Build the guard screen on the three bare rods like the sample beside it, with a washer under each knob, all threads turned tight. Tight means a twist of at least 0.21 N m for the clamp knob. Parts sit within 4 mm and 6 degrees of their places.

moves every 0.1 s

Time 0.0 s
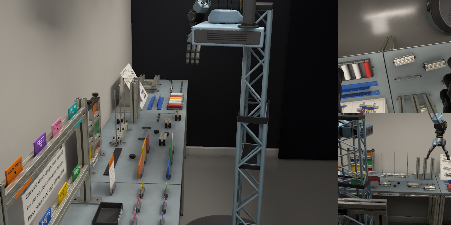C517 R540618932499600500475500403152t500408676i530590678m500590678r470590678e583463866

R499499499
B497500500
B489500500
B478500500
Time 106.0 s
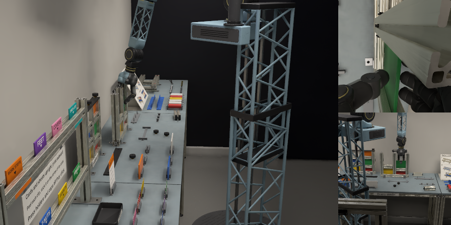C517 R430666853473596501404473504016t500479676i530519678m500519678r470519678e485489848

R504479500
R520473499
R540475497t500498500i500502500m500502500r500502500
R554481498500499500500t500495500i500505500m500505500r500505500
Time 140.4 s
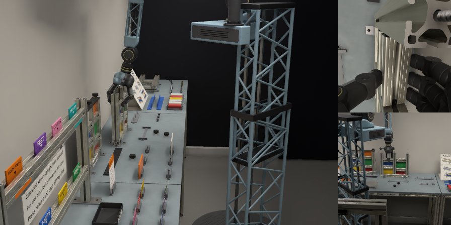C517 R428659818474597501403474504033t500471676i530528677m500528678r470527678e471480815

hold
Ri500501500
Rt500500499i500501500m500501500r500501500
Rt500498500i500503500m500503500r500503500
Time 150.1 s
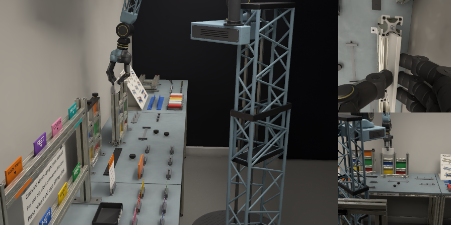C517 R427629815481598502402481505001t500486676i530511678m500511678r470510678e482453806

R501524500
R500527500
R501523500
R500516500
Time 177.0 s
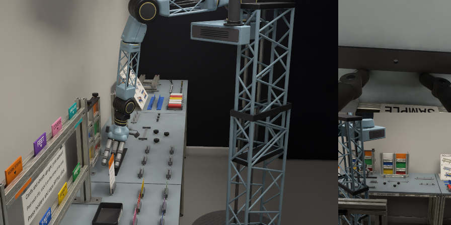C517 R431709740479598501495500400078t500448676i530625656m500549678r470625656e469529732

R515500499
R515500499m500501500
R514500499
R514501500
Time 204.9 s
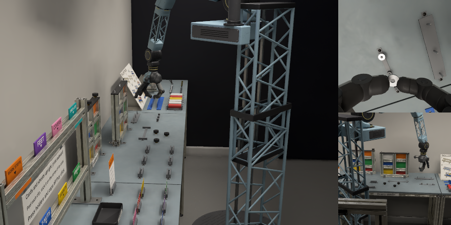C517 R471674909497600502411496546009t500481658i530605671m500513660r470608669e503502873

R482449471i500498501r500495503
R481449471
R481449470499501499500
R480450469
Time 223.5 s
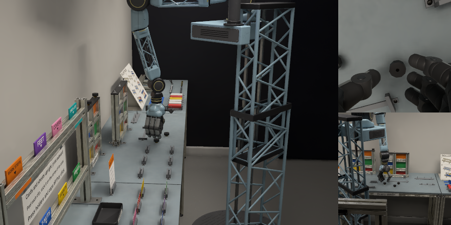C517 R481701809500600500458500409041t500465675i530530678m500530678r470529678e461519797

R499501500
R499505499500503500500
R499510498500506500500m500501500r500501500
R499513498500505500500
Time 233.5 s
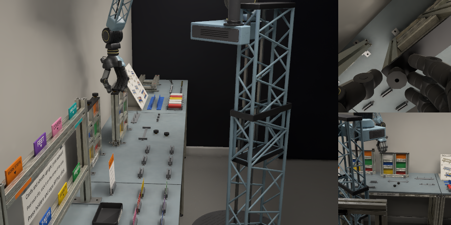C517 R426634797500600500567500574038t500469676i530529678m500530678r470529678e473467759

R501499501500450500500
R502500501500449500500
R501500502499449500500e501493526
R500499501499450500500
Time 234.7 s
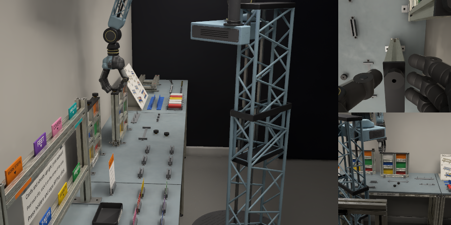C517 R426634796500600500400500504038t500469676i530529678m500530678r470529678e475461790

R500500500499450500500
R500500501499450500500
R501500501500450500500
R501500500500450500500
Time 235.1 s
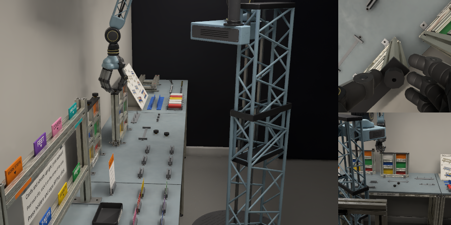C517 R426634796500600500424500435038t500469676i530529678m500530678r470529678e476461800

R501500499500450500500
R500500501500450500500
R500500501500450500500
R500500501499450499500
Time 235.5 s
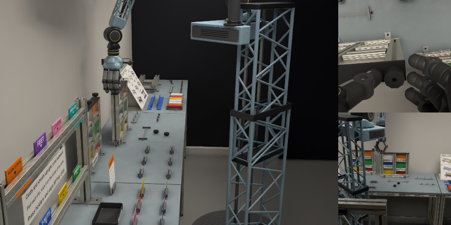C517 R426634796500600500489500401038t500469676i530529678m500530678r470529678e478463811

R501500500500450499500
R500500501500450500500
R500499500499450500500
R501500500499450500500
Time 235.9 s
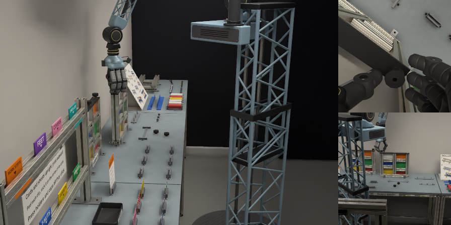C517 R426634796500600500560500420038t500469676i530529678m500530678r470529678e480466823

R501501501500451500500
R500500500500459500500t500503500i500497500m500497500r500497500
R498499500500471500500t500507500i500494500m500493500r500493500
R498500501500483500500t500510500i500491500m500490500r500490500
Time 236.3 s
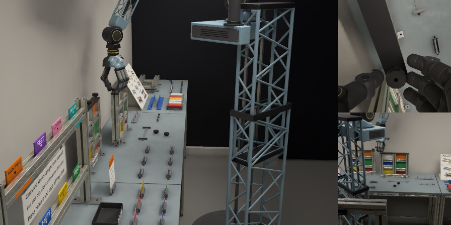C517 R425634796500600500593500463031t500472676i530525678m500527678r470525678e482470831

R499500501500493500500t500501500i500501500m500499500r500501500
Rt500500499i500502500m500499499r500502500
Rt500502498i500501499m500497498r500501499
Rt500506497i500497499m500495498r500497499
R500500501
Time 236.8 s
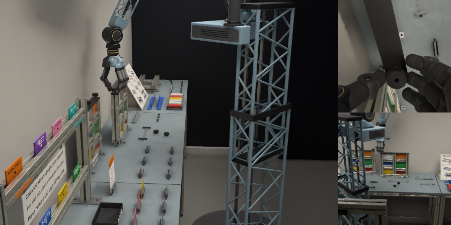C517 R425634796500600500594500466027t500476674i530524677m500527678r470524677e482471832

Rt500506499i500497500m500493499r500497500
R500500501500511500500
R501500501500529500500i500498500r500498500
R501500501500543500500t500505499i500498500m500491498r500498500
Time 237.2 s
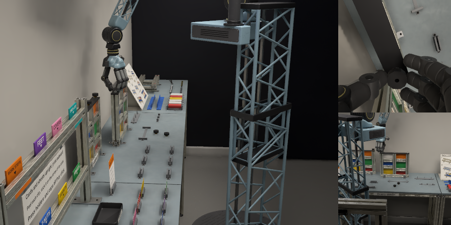C517 R425634797500600500585500448026t500478674i530521677m500527678r470521677e482470830

R501500500500549500500t500505499i500498500r500498500
R501500500500550500500t500506499i500498500m500491498
R501500500500550500500r500498500
R501500499501550500500t500507498i500498500m500490498r500498499
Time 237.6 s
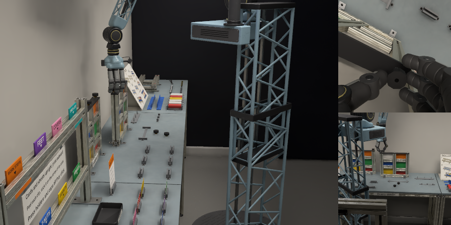C517 R426634797500600499528499404025t500478675i530519677m500527679r470519677e480465820

R501500499501550500500
R501500499500551501500
R501501499500551501500
R500501499500550500500
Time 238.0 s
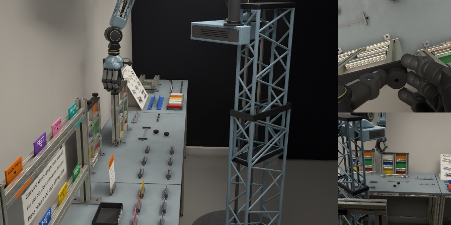C517 R426634797499600500455499411025t500478675i530518677m500526679r470517676e478462809

R500500498500550499500
R500500498500550500500
R500501498501550500500
R500501498501550500500
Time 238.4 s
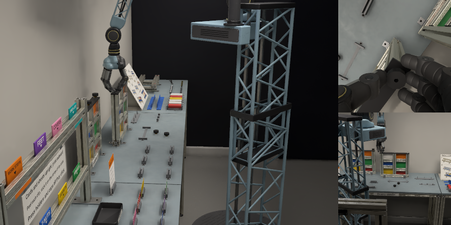C517 R427634797500600500406500465025t500478675i530518677m500526679r470517676e476461798

R499501498500550500500
R499501498500550500500
R499501498500550500500
R499501498500550500500
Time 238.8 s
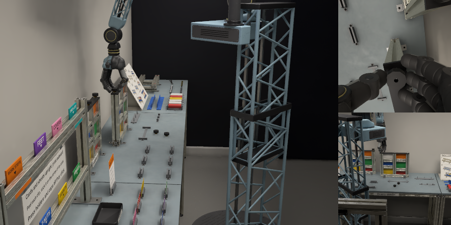C517 R426634796500600500408500539025t500478675i530518677m500526679r470517676e475460789

R499501498500550500500e497503472
R499501499500550500500
R499501498500550500500
R499501498500550499500
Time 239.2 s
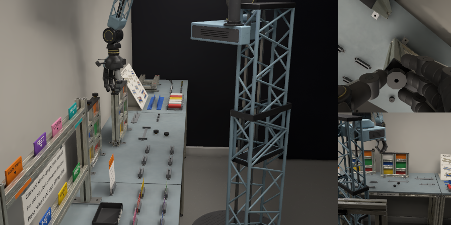C517 R426634796499600500459500591025t500478675i530518677m500526679r470517676e474462778

R499501499500550499500
R499501499500550500500
R499501499501550500500
R499501500500550499500
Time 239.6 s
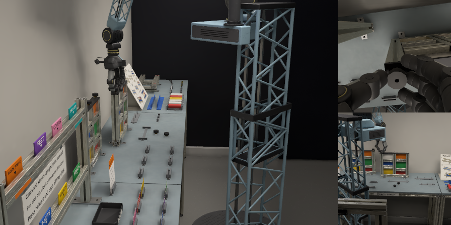C517 R426634796500600500532500595025t500479675i530518677m500527679r470517676e473464766

R500501500500550499500t500507498i500499500m500488497r500499500
R500501500500550500500
R500501500500550500500
R500501499500545500500t500504499m500493498
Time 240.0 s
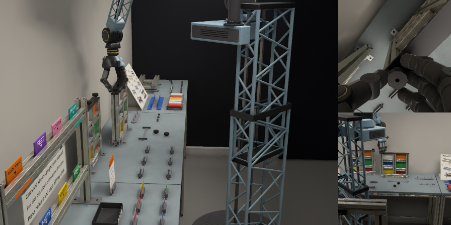C517 R425634797500600500588500548025t500479675i530517677m500527679r470516676e473468756

R500501499500535500500t500501500m500499500r500501500
R501501499500522500500t500499500i500501500m500501500
R501501499500510499500i500502500r500502500e500505491
Rt500498500i500503500r500502500
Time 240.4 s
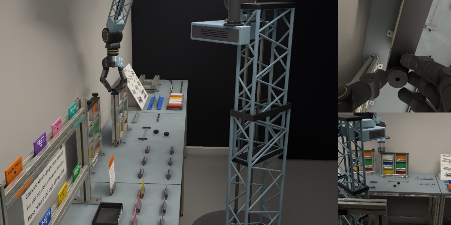C517 R425635797500600500599500513028t500478675i530518677m500529679r470517676e473471750

Rm500501500r500502500
Rt500495499i500505500m500504499r500505500
Rt500492500i500509501m500506499r500509501
Rm500503499r500509501
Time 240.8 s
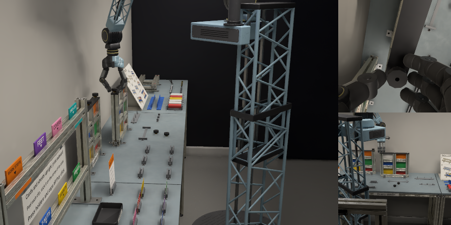C517 R425635797500600500599500513035t500474675i530523677m500532679r470523676e473472749

Rt500495501i500506501m500499500
R500500500500498501500m500497500r500503501
R501500501500484501500m500497500r500502501
R502499501500465500500i500501500
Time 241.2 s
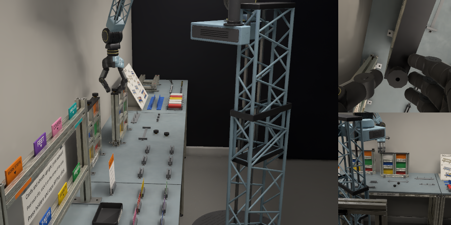C517 R425635797499600500597500523038t500469676i530529678m500531678r470529678e473471751

R502499502500454500500t500499500
R501500502500450500500
R501500501500449500500
R501499500499449500500e501491525
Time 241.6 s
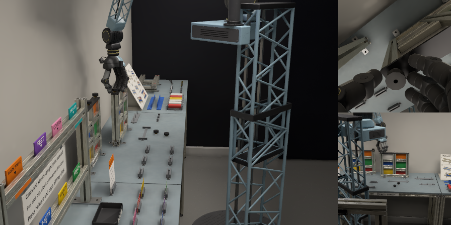C517 R426635797500600501558500581038t500468676i530529678m500530678r470529678e473466762

R502499501499450500500
R501500501500450500500
R500499500500450500500
R500500500499450500500
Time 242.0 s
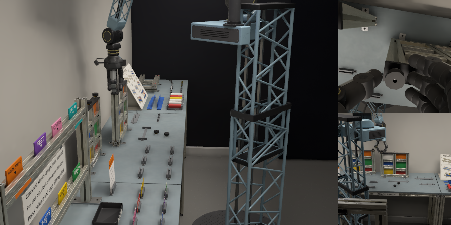C517 R426635797500600501487499599039t500468676i530529678m500530678r470529678e473463772

R500500500499450500500
R500500501500450500500
R500499500500450500500
R501499500500450500500
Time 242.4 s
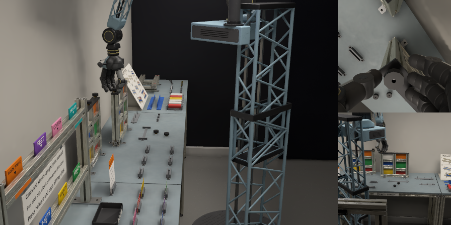C517 R426635797500600500423500564039t500468676i530529678m500530678r470529678e474461783

R501499500499450500500
R500500500499450500500
R500500501500450500500
R500500500500449500500
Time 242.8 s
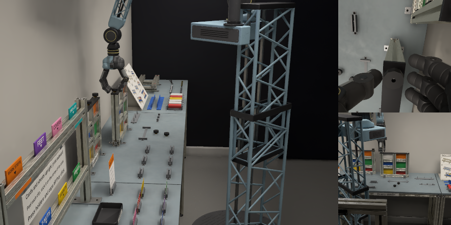C517 R426634797500600500400500493039t500468676i530529678m500530678r470529678e475461793

R501500500500449500500
R501500501500450500500
R501500500500451499500
R500499499500450499500
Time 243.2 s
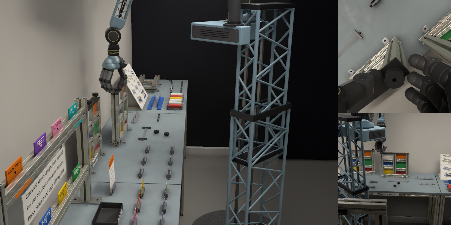C517 R426634796500600500432500427039t500468676i530529678m500530678r470529678e476461803

R500499500499450500500
R500500501499450500500
R501500501500450500500
R501500500500450500500
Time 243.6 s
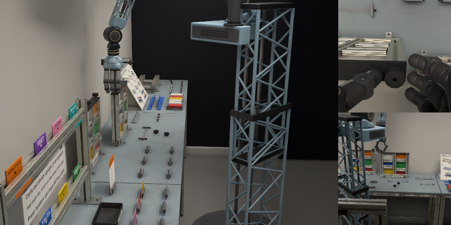C517 R426634796500600500501500400039t500468676i530529678m500530678r470529678e478464814

R500500499500450499500
R500500501500450499500
R500500501499450500500
R501500500499452500500m500499500
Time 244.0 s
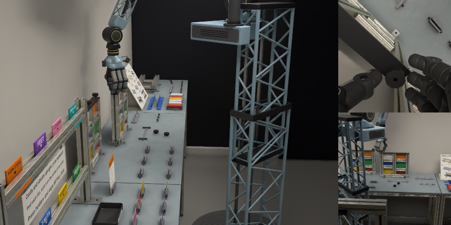C517 R426634796500600500569500427039t500468676i530529678m500530678r470529678e481468826

R500500500500460500500t500504500i500496500m500495500r500496500
R498500500500471500500t500507500i500493500m500492500r500493500
R498500500500484500500t500510500i500490500m500490500r500490500
R499500501500494500500t500505500i500495500m500499499r500495500
